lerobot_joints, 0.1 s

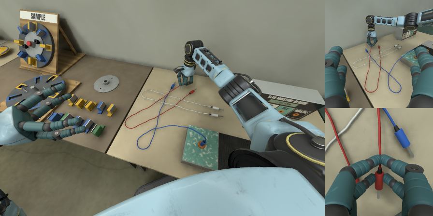R joints 62 32 -44 48 58 -94 -2, 600 -340 49, 0 10 -100, 99 13 1, 0, tips 19 -1 129, 19 8 130, -19 13 130, -19 -11 130. L joints 4 20 22 139 -80 86 -124, 373 140 312, 30 -94 -16, -95 -30 -4, 112, tips 19 66 131, 19 -66 131, -19 -66 131, -19 66 131. Torso joints 691. Base. Camera 122 -25 561, 55 -20 -81, -34 -94 0
{"right_j1.pos": 61.8, "right_j2.pos": 32.0, "right_j3.pos": -43.7, "right_j4.pos": 48.2, "right_j5.pos": 57.9, "right_j6.pos": -94.2, "right_j7.pos": -2.5, "right_grip.pos": 0, "right_thumb_x.pos": 18.8, "right_thumb_y.pos": -1.3, "right_thumb_z.pos": 129.0, "right_index_x.pos": 18.6, "right_index_y.pos": 7.6, "right_index_z.pos": 130.4, "right_middle_x.pos": -18.6, "right_middle_y.pos": 13.0, "right_middle_z.pos": 130.2, "right_ring_x.pos": -18.6, "right_ring_y.pos": -11.4, "right_ring_z.pos": 130.0, "left_j1.pos": 3.7, "left_j2.pos": 20.4, "left_j3.pos": 22.3, "left_j4.pos": 138.6, "left_j5.pos": -79.9, "left_j6.pos": 86.2, "left_j7.pos": -124.3, "left_grip.pos": 100, "left_thumb_x.pos": 18.6, "left_thumb_y.pos": 66.1, "left_thumb_z.pos": 131.0, "left_index_x.pos": 18.6, "left_index_y.pos": -66.2, "left_index_z.pos": 131.0, "left_middle_x.pos": -18.6, "left_middle_y.pos": -66.2, "left_middle_z.pos": 131.0, "left_ring_x.pos": -18.6, "left_ring_y.pos": 66.2, "left_ring_z.pos": 131.0, "t1.pos": 691.2, "forward.pos": 0.0, "left.pos": 0.0, "turn_left.pos": 0.0}

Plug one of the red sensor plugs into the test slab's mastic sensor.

{"right_j1.pos": 61.4, "right_j2.pos": 33.6, "right_j3.pos": -39.1, "right_j4.pos": 56.0, "right_j5.pos": 63.8, "right_j6.pos": -99.5, "right_j7.pos": 1.2, "right_grip.pos": 0, "right_thumb_x.pos": 18.7, "right_thumb_y.pos": 28.8, "right_thumb_z.pos": 104.7, "right_index_x.pos": 18.6, "right_index_y.pos": -36.3, "right_index_z.pos": 89.4, "right_middle_x.pos": -18.6, "right_middle_y.pos": -31.7, "right_middle_z.pos": 91.5, "right_ring_x.pos": -18.6, "right_ring_y.pos": 32.7, "right_ring_z.pos": 90.9, "left_j1.pos": 3.7, "left_j2.pos": 20.4, "left_j3.pos": 22.3, "left_j4.pos": 138.6, "left_j5.pos": -79.9, "left_j6.pos": 86.2, "left_j7.pos": -124.3, "left_grip.pos": 100, "left_thumb_x.pos": 18.6, "left_thumb_y.pos": 66.1, "left_thumb_z.pos": 131.0, "left_index_x.pos": 18.6, "left_index_y.pos": -66.2, "left_index_z.pos": 131.0, "left_middle_x.pos": -18.6, "left_middle_y.pos": -66.2, "left_middle_z.pos": 131.0, "left_ring_x.pos": -18.6, "left_ring_y.pos": 66.2, "left_ring_z.pos": 131.0, "t1.pos": 691.3, "forward.pos": 0.0, "left.pos": 0.1, "turn_left.pos": 0.0}
